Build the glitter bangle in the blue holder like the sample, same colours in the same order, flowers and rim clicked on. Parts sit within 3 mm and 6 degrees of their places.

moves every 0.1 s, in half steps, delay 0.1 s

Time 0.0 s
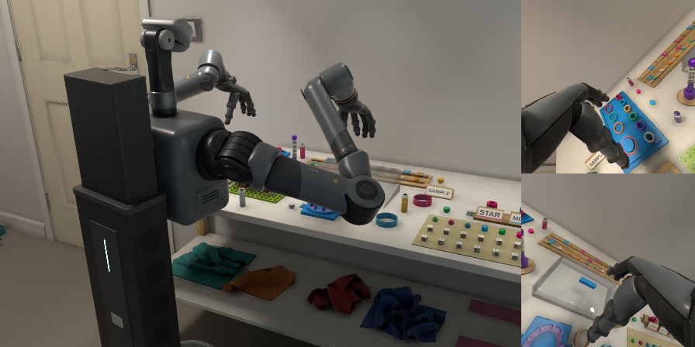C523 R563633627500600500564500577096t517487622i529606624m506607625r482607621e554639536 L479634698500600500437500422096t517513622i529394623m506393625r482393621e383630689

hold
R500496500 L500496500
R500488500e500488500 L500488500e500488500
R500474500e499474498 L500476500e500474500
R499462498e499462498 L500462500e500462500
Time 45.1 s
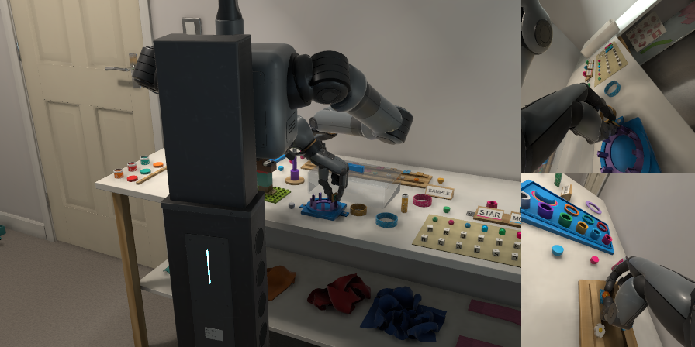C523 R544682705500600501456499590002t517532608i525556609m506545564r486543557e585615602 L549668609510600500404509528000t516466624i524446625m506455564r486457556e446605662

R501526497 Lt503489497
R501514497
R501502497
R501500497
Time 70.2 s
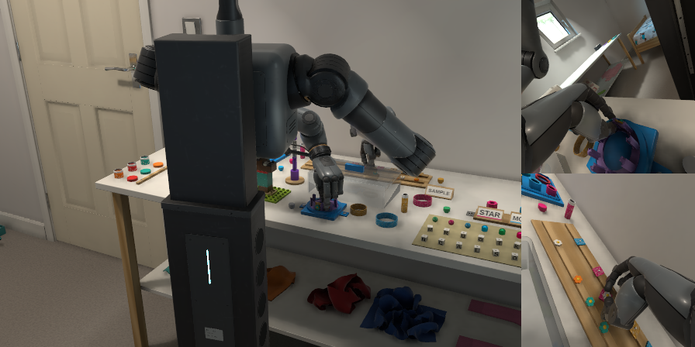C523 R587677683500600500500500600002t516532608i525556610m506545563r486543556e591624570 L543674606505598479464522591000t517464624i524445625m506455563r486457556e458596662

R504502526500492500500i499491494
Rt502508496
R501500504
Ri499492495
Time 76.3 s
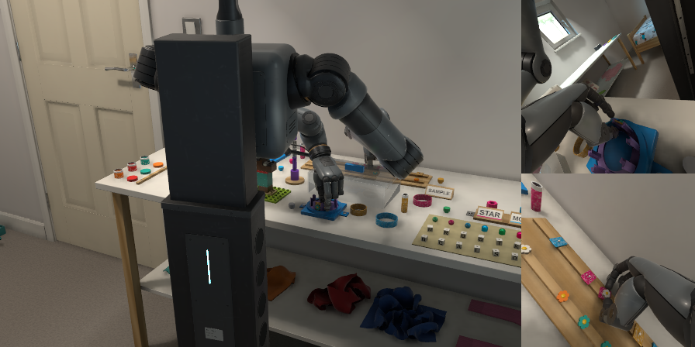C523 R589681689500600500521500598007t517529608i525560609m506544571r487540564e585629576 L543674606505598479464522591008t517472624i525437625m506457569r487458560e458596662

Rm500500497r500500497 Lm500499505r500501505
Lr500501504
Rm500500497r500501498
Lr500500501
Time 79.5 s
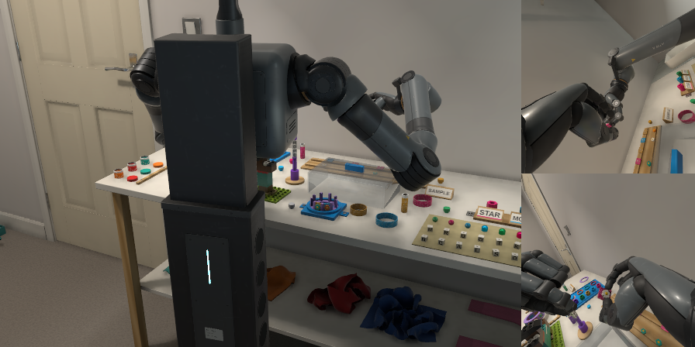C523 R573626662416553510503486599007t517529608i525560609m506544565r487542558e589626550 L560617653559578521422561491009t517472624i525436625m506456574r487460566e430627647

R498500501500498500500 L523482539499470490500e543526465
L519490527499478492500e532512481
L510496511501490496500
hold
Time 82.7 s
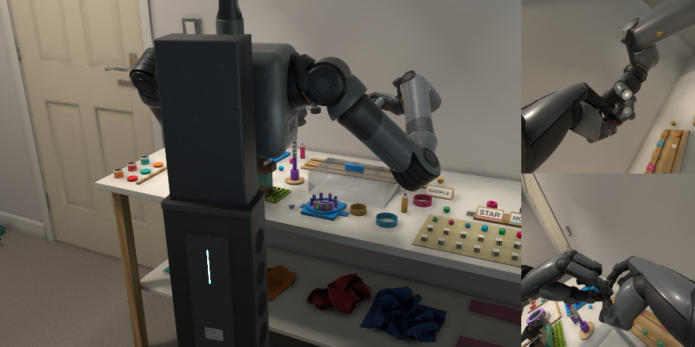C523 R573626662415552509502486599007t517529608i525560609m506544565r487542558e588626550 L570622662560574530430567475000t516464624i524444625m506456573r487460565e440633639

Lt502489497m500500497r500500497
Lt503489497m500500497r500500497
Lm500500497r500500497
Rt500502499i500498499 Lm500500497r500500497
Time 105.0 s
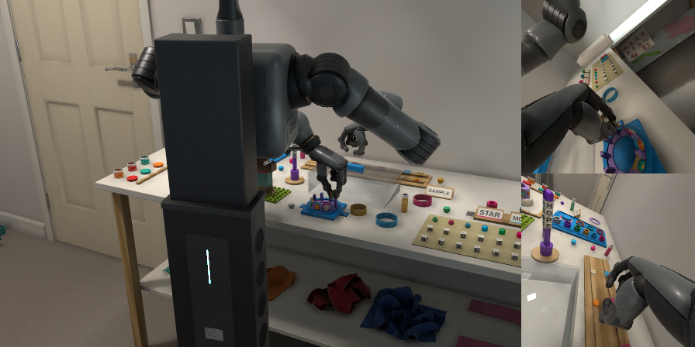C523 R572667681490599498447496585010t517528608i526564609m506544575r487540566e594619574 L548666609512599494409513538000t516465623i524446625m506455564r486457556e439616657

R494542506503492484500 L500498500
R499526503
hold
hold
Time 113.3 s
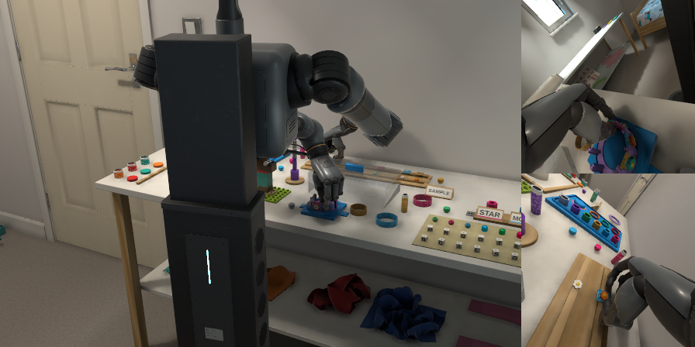C523 R558680706500600500425500566011t517527608i526566609m506544575r487540567e579618605 L543674605506600492455510589000t516465623i524445625m506455564r486457556e456595663

R501506497t500499500
hold
Rt501498500
Rt501498501
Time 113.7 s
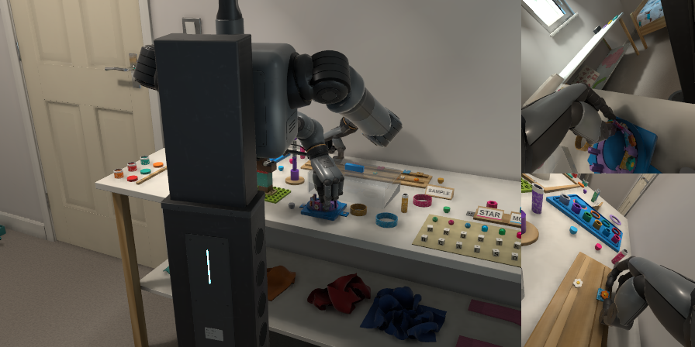C523 R558681706500600500425500566010t517528607i526566609m506544575r487540567e579618606 L543674605506600492455510589000t516465623i524445625m506455564r486457556e456595663

hold
hold
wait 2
R501504497t500503501i500495500
R503506495t500504501
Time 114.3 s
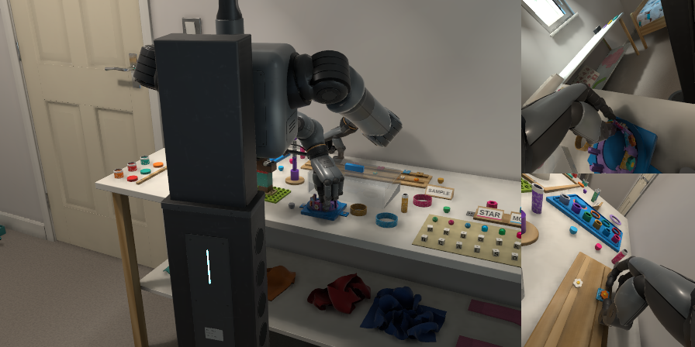C523 R558681706500600500425500566011t518527607i526566609m506544575r487540567e579618606 L543674605506600492455510589000t516465623i524445625m506455564r486457556e456595663

Ri500495500
Ri500495500
R499506498i500500501
Rt500496501i500499500
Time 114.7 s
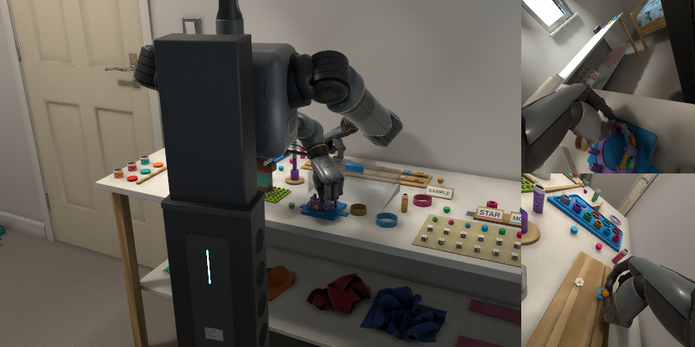C523 R559681706500600500425500566004t518532607i525560609m506544575r487540567e579618605 L543674605506600492455510589000t516465623i524445625m506455564r486457556e456595663

Rt500499500i500498498m500500499r500500499
R499504498t500500499i500496498m500500497r500500497
R499492498t500502500i500496498
R502480499m500500497r500500497
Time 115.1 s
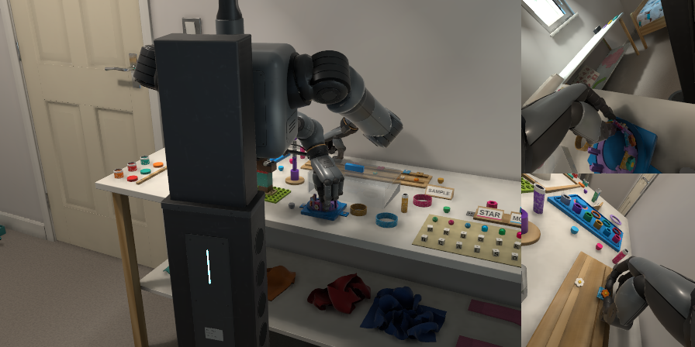C523 R558681705500600500425500566004t518531606i525559609m506544573r487540565e579618605 L543674605506600492455510589000t516465623i524445625m506455564r486457556e456595663

R502480499t500503500i500496499m500500497r500500497
Rm500500497r500500497
Rt500502500i500498500m500500497r500500497
Rt500501501i500500501m500500506r500500505
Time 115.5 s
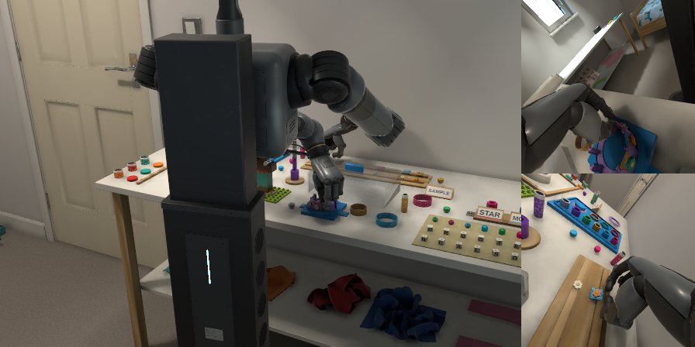C523 R559678705500600500425500566000t518533606i525555607m506544569r487540561e580618605 L543674605506600492455510589000t516465623i524445625m506455564r486457556e456595663

Rt500504501i500497501 Lt504489496
hold
Rt500505500i500496500
Rt500504500
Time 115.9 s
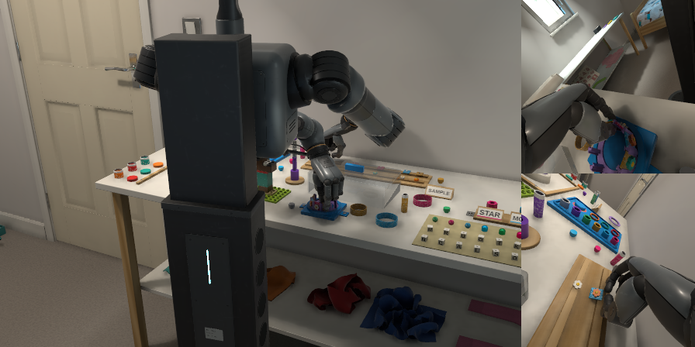C523 R559678705500600500425500566000t518536607i524553609m506544575r487540566e580618605 L543674605506600492455510589000t517465623i524445625m506455564r486457556e456595663

Rt500504500i500498500 Lt503489497
Rt499500500i500503500
R499490498502498499500t500493500i501509500
R496478495505496496500t500489501i501512500
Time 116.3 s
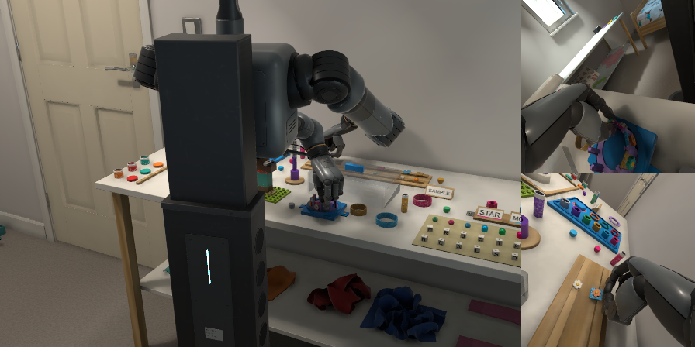C523 R559678705500600500425500566000t517539608i524552609m506544575r487540566e580618605 L543674605506599492455510589000t517465623i524445625m506455564r486457556e456595663

R495478491511492490500t500491500
R491490486517488486500
R491498484520484485500
R489500485522482484500
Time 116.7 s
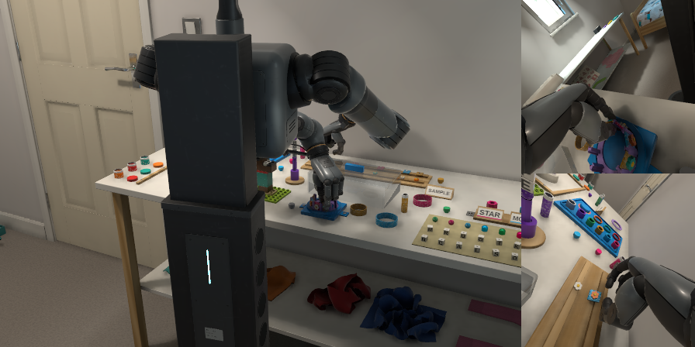C523 R558674704506599508421500561008t517529608i525564609m506544575r487540566e583619600 L543674605506599492455510589000t517465623i524445625m506455564r486457556e456595663

R489502487522484484500
R489502485522484482500
R491500484520484483500
R489500487518484486500
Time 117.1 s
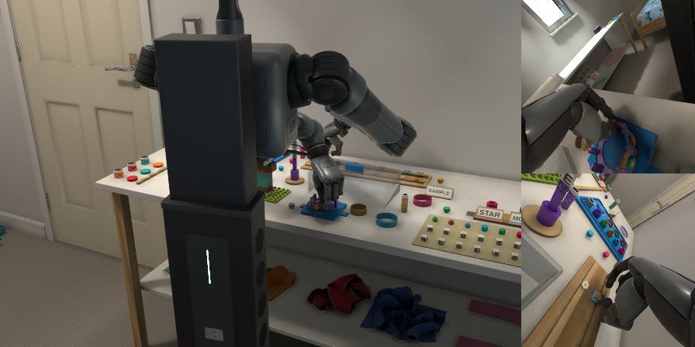C523 R556674701517595526414501551009t517529608i526564609m506544575r487540566e586621593 L543674605506599492455510589000t517465623i524445625m506455564r486457556e456595663

R493500492514490491500
hold
hold
R500500500
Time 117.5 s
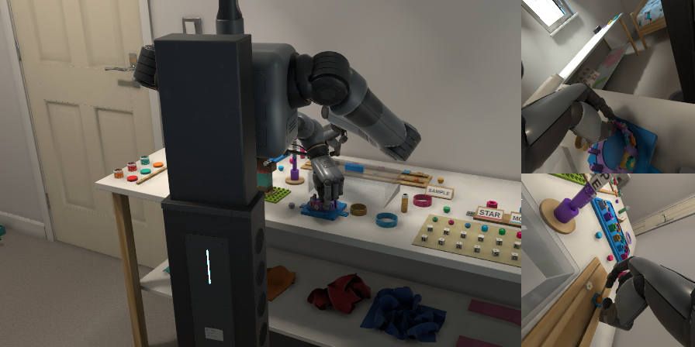C523 R554674700521591537410503544009t517529608i526564609m506544575r487540566e587622589 L543674605506599492455510589000t517465623i524445625m506455564r486457556e456595663

hold
hold
hold
hold
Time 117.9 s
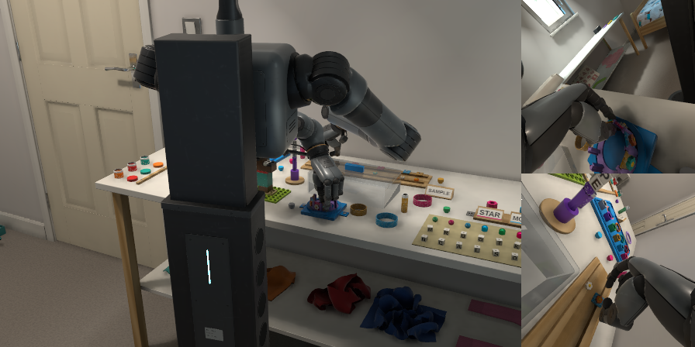C523 R554674700521591536410503544009t517529608i526564609m506544575r487540566e587622589 L543674605506600492455510589000t517465623i524445625m506455564r486457556e456595663

hold
hold
hold
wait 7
R504514505501500497500
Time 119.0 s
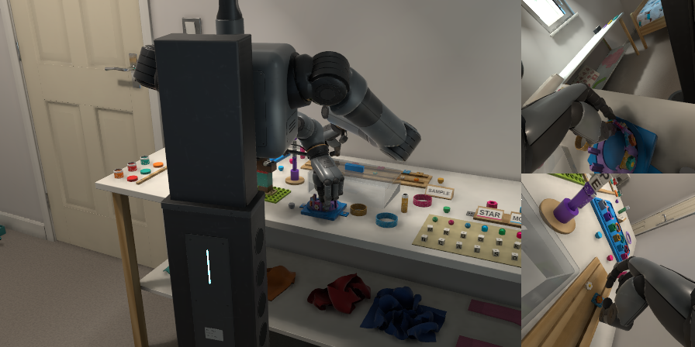C523 R554674700521591536410503544009t517529608i526564609m506544575r487540566e587622589 L543674605506600492455510589000t517465623i524445625m506455564r486457556e456595663

R506528511
R506528511
R504520507
R501512504
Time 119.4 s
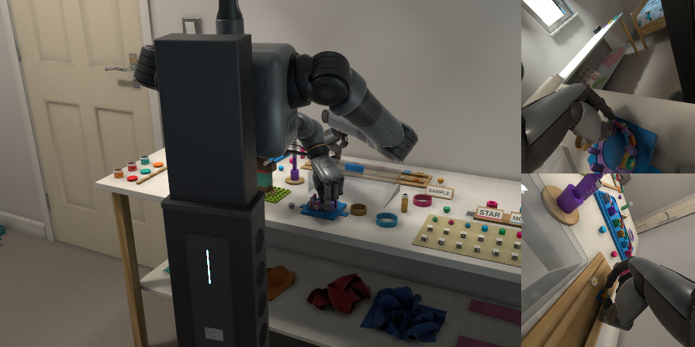C523 R556679702522590537410504544009t517529608i526564609m506544575r487540566e585623590 L543674605506599492455510589000t517465623i524445625m506455564r486457556e456595663

R501504502
hold
hold
hold
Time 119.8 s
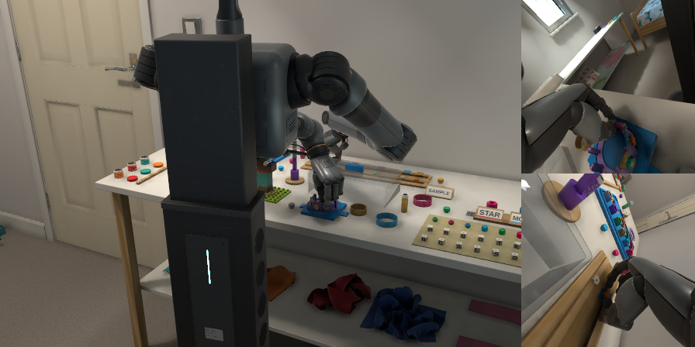C523 R556680702522590537410504544009t517529608i526564609m506544575r487540566e585623591 L543674605506600492455510589000t517465623i524445625m506455564r486457556e456595663

hold
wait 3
Rt500506500i499495500
hold
Ri499495500
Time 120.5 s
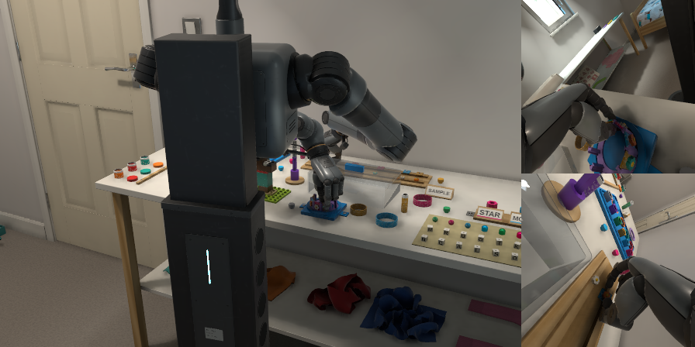C523 R556680702522590537410504544007t517530608i525563609m506544575r487540566e585623591 L543674605506599492455510589000t517465623i524445625m506455564r486457556e456595663

Ri499495500
Rt500496500i500499500
Rt501499498i500498498m500500499
Rt501501498i500497497m500500497r500500498
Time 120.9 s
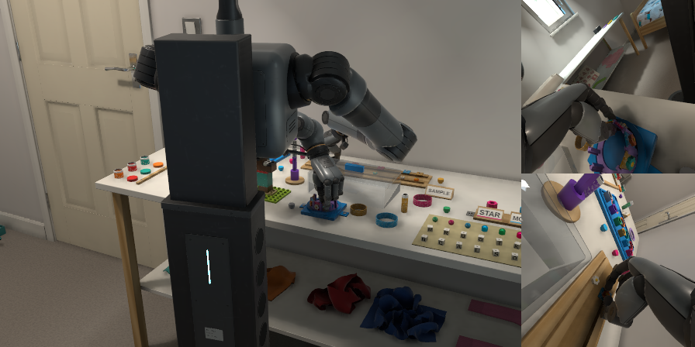C523 R556680702522590537410504544001t517533608i525558610m506544575r487540566e585623591 L543674605506600492455510589000t517465623i524445625m506455564r486457556e456595663

Rt501505498i500495498r500500497
Rt500506499m500500497
Rt501506498i500494498m500500497r500500497
Rt501507498m500500497r500500497
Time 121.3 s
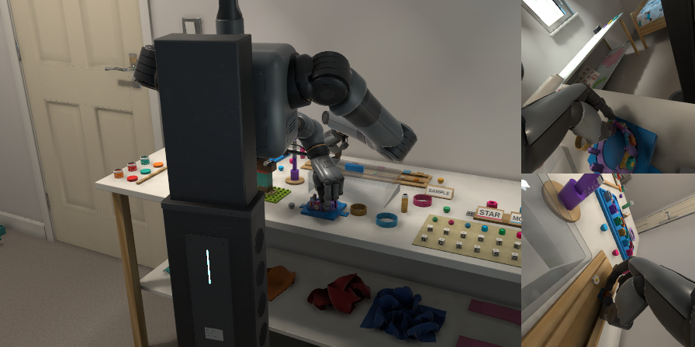C523 R556680702522590537410504544002t517532607i525557609m506544572r487540564e585623591 L543674605506600492455510589000t517465623i524445625m506455564r486457556e456595663

Rt501507497m500500497
Rm500500497r500500497
hold
R500488500i499493496m500500497r500501497
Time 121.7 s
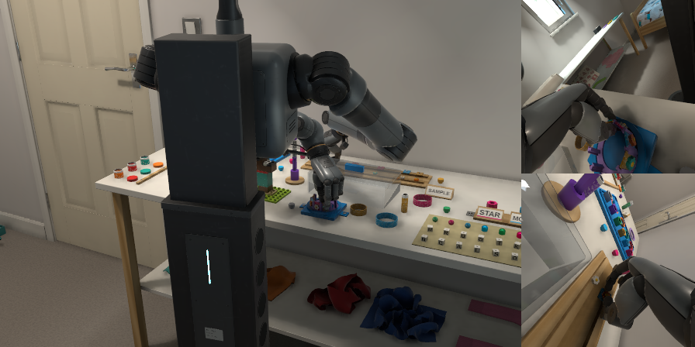C523 R556680702522590537410504544002t517532608i525557609m506544568r487540561e585623591 L543674605506600492455510589000t517465623i524445625m506455564r486457556e456595663

R500468500
R501460502495500504500m500500497r500501498
R503470503482500510500
R505480509473500515500
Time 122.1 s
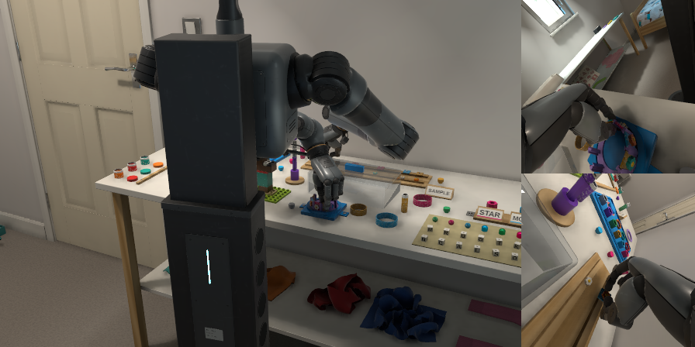C523 R556675702521591536410503544002t517532608i525557609m506544565r487542558e586621591 L543674605506600492455510589000t517465623i524445625m506455564r486457556e456595663

R505484515470498516500
R508492516470498516500
R507502515472498518500
R506512511475500514500
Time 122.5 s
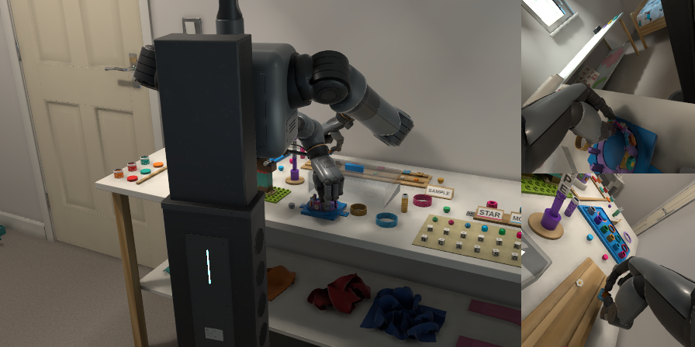C523 R557672704509598515410502543002t517532608i525557609m506544564r487542557e584616602 L543674605506600492455510589000t516465623i524445625m506455564r486457556e456595663

R502520508480500511500
R499520504487500506500
Rm500501499r500501499
hold
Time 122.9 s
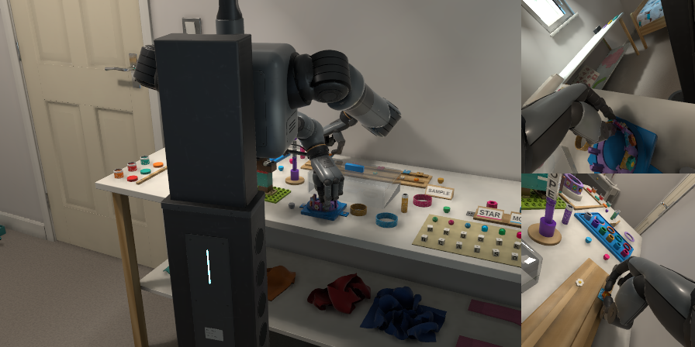C523 R557676705500600500410500543002t517532608i525557609m506544564r487542557e578612611 L543674605506600492455510589000t516465623i524445625m506455564r486457556e456595663

R502498499500500500500
R502500499
hold
hold
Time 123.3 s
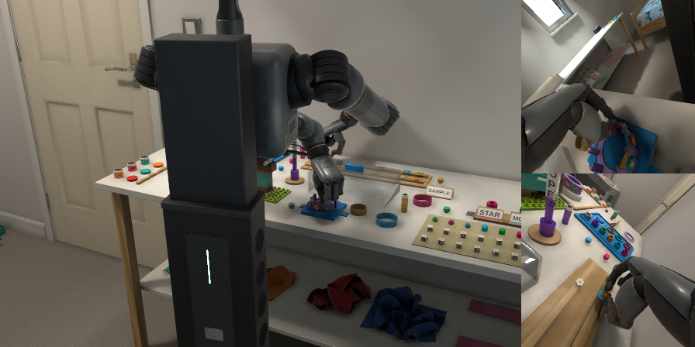C523 R557676705500600500410500543002t517532608i525557609m506545563r486543556e578612612 L543674605506600492455510589000t516465623i524445625m506455564r486457556e456595663

hold
hold
hold
hold
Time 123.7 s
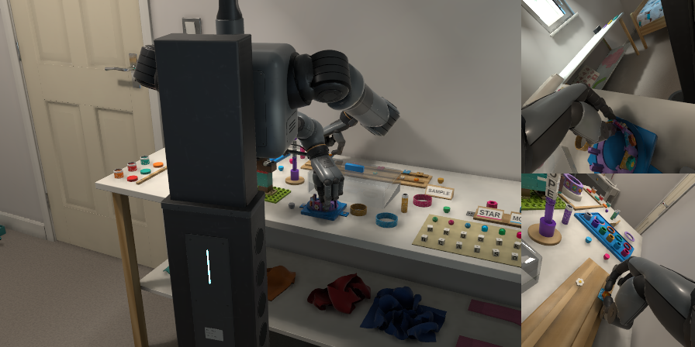C523 R557676705500600500410500543002t517532608i525557609m506545563r486543556e578612612 L543674605506600492455510589000t516465623i524445625m506455564r486457556e456595663

hold
hold
hold
hold
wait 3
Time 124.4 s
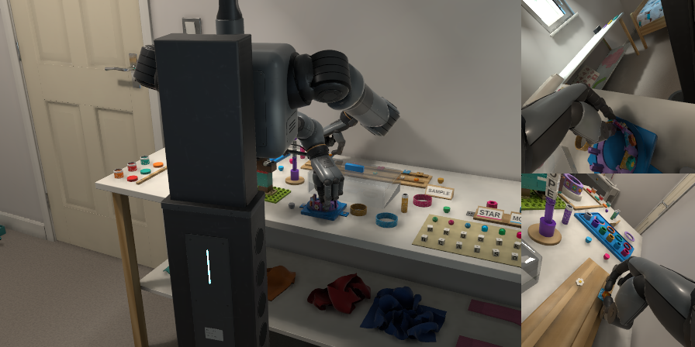C523 R557676705500600500410500543002t517532608i525557609m506545563r486543556e578612612 L543674605506599492455510589000t516465623i524445625m506455564r486457556e456595663

hold
R500510500502502499500
R500520500504504499500
R500520500
R500512500
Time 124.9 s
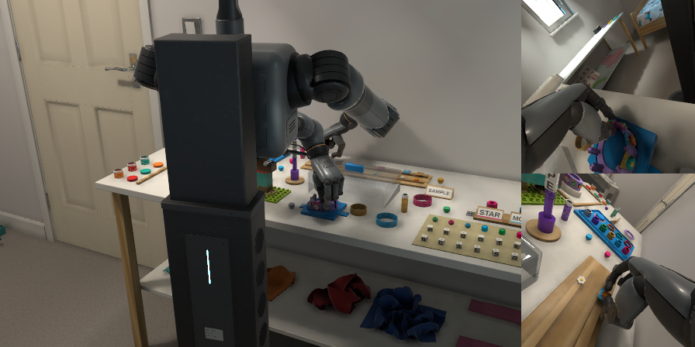C523 R557679705501600501410500544002t517532608i525557609m506545563r486543556e578613611 L543674605506600492455510589000t516465623i524445625m506455564r486457556e456595663

R500506500
hold
hold
hold
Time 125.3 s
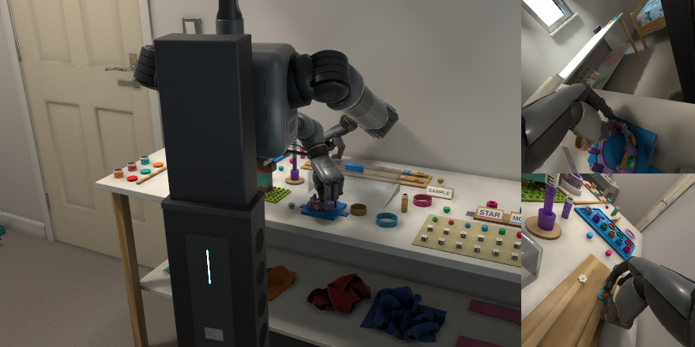C523 R557680705501600501410500544002t517532608i525557609m506545563r486543556e577614611 L543674605506600492455510589000t516465623i524445625m506455564r486457556e456595663

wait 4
Rt502505498i500495497
Rt500501499i500499499
Rt500499500i500501500 Lt502489496
Rt500498500i500502500
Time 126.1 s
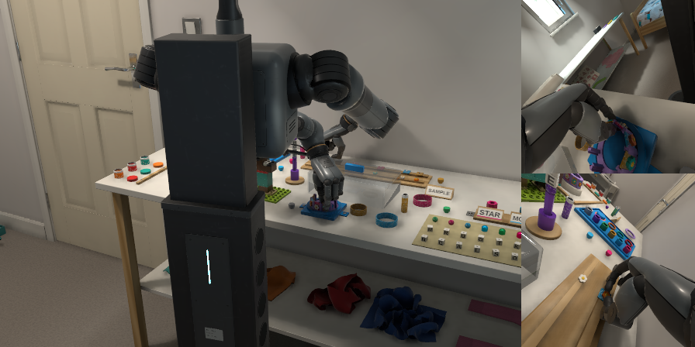C523 R557680705501600501410500544002t517532608i525557609m506545563r486543556e577614611 L543674605506600492455510589000t516465623i524445625m506455564r486457556e456595663

Rt500497500i500503500
Rt500494500i501508500m500499504r500499504 Lt503489497
Rt500496500m500498507r500499505
Rm500499508r500499505
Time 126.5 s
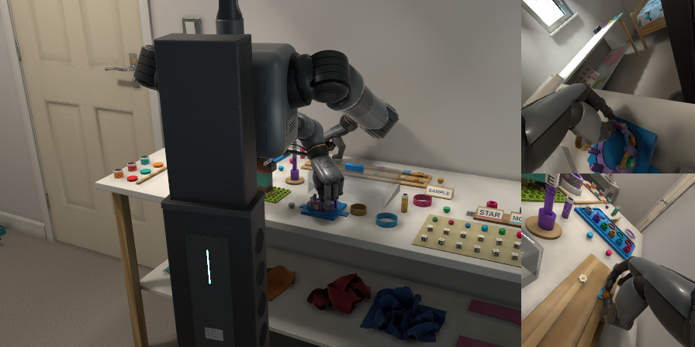C523 R558680705501600501410500544007t517529607i525561609m506545564r486542557e577614611 L543674605506599492455510589000t516465623i524445625m506455564r486457556e456595663

Rm500500506r500499506
Rm500500505r500499505
R500498500501504502500m500500503r500499504 Lt504489497
R503498501501514502500m500500502
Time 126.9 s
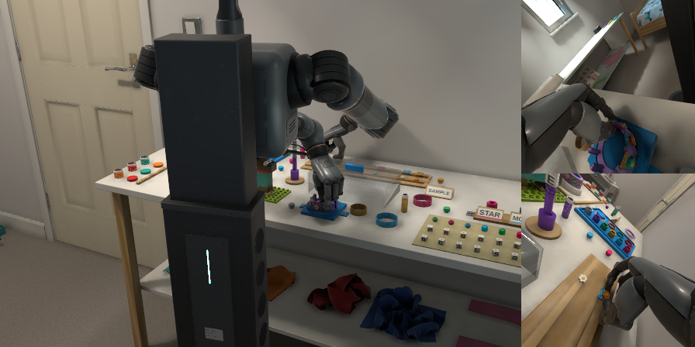C523 R557680705501600501410500544011t517527608i526566609m506544573r487541564e577614611 L543674605506599492455510589000t516465623i524445625m506455564r486457556e456595663

R505498503498526501500r500500501
R503498503498530501500
R501500502498526501500
R501506502498516501500
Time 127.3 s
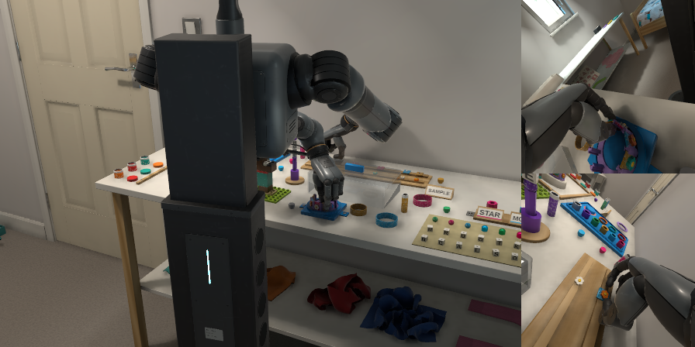C523 R558680706500600501419500558011t517527608i526566609m506543575r487540566e579616608 L543674605506600492455510589000t516465623i524445625m506455564r486457556e456595663

R501510502
R500508500
hold
hold
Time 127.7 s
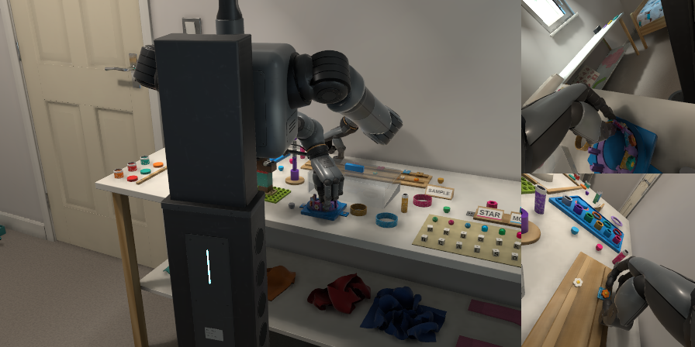C523 R558681706500600500423500564011t517527608i526566609m506544575r487540566e579617607 L543674605506599492455510589000t516465623i524445625m506455564r486457556e456595663

hold
hold
Rt500503500i499497500 Lt502492498i499507498
Rt500505500i499495500 Lt501498499i500502499
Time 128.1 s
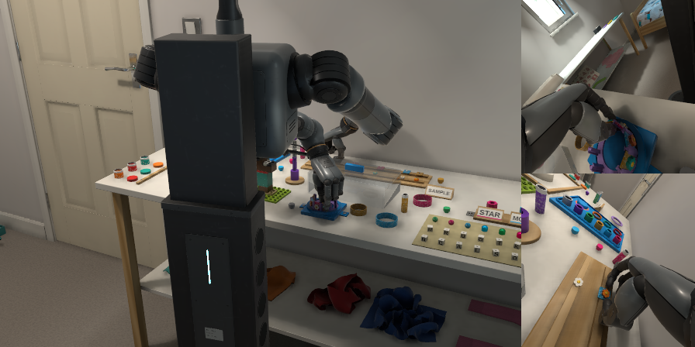C523 R558681706500600500423500564011t517527608i526566609m506544575r487540566e579617607 L543674605506600492455510589000t516465623i524445625m506455564r486457556e456595663

Lt500501500i500499500
R499500498i499495500 Lt500502500
Rt500498499i500499499 Lt500502500i500498500
Rt501500499i500497498m500500499r500500499 Lt500502500i500498500
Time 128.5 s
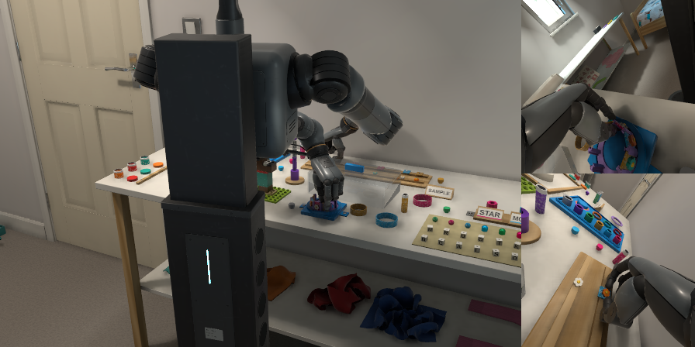C523 R558681706500600500423500564006t517530608i525562610m506544575r487540566e579617607 L543674605506600492455510589001t516467623i524444626m506455564r486457556e456595663

Rt501502499i500497498m500500497r500500497 Lt501506500i501492500m500501502r500501502
Rt501504499i500497499 Lm500501505r500501505
Rm500500497r500500497 Lt501503500m500500506r500501505
Ri500496499m500500497r500500497 Lm500500506r500501505
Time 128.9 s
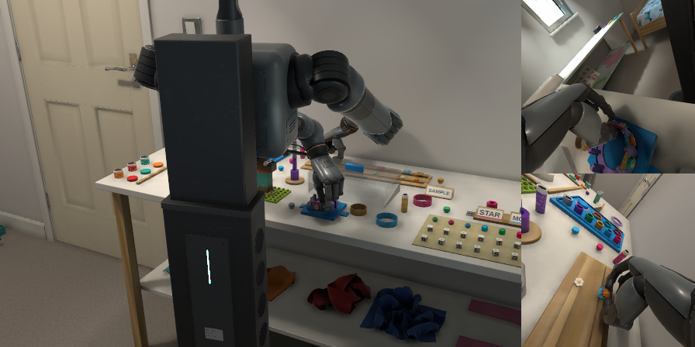C523 R558681706500600500423500564006t517529608i525561609m506544572r487540564e579617606 L543674605506599492455510589008t517472623i525437625m506456566r487458558e456595663

Rm500500497 Lt500499500i500499499m500500505r500501505
Rm500500497r500500497 Lm500501504r500501505
L500494500m500500503
Rt501504498m500500497r500501498 L500474500m500500502
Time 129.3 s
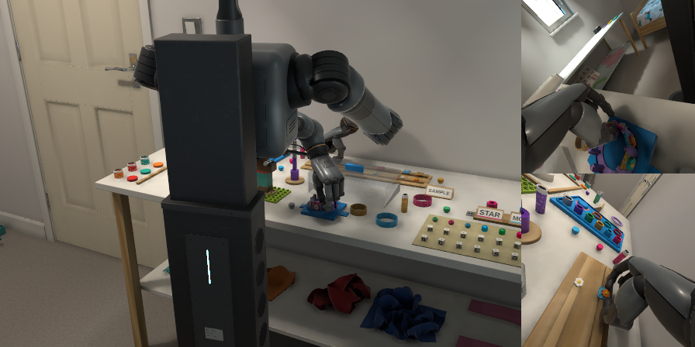C523 R558681706500600500423500564006t517529608i525560609m506544568r487540560e579617606 L543674605506600492455510589009t517472623i525435625m506456573r487460566e456595663

L501454502499498498500
L502446512498486494500
R500494500 L505444522496474489500
R501472497499502503500 L508446531497470484500
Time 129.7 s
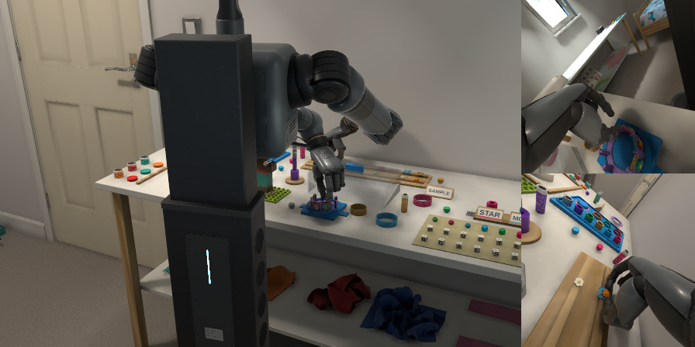C523 R558681706500600500423500564006t517529607i525560609m506544566r487541559e579617606 L543666606508599492451511587009t517472623i525435625m506456575r487460566e453591666

R504450492498506507500 L509450535497468484500
R510442480495514516500 L510452537495468485500
R517444467492520526500 L512454536495468485500
R520446460491520530500e536498455 L513456540497468484500
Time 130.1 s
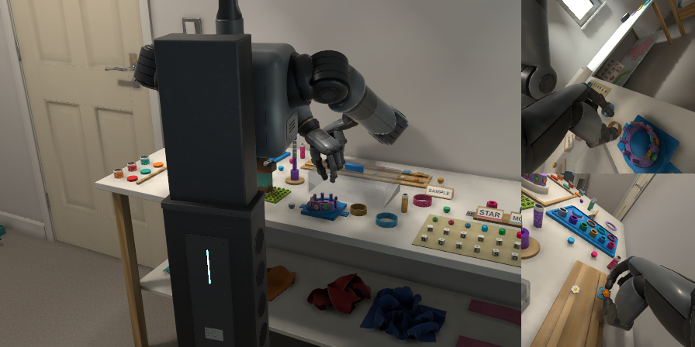C523 R559672704493600498427496568006t517529607i525560609m506544566r487541559e583616603 L546654614521597492434520572009t517472623i525435625m506456575r487460566e442587669

R522448457489520531500 L514456542497468484500
R521450455489522531500 L514456542497468484500
R520452453489522531500 L514456542497468484500
R520452453491522530500 L516456541497468484500
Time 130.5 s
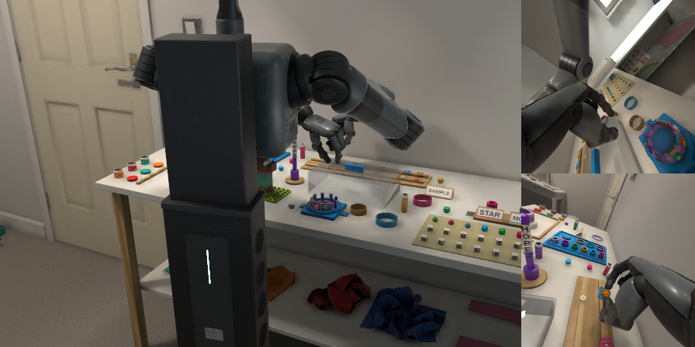C523 R563660695471595495441487580006t517529607i525560609m506544566r487541559e590616592 L549644623534594497421530554009t517472623i525435625m506456575r487460566e431595667

R520454453490520528500 L516458543497468484500
R520456453490520528500 L516458543497468484500
R520456453491522530500 L514460544497468484500
R522454451489522531500 L514460544497468484500
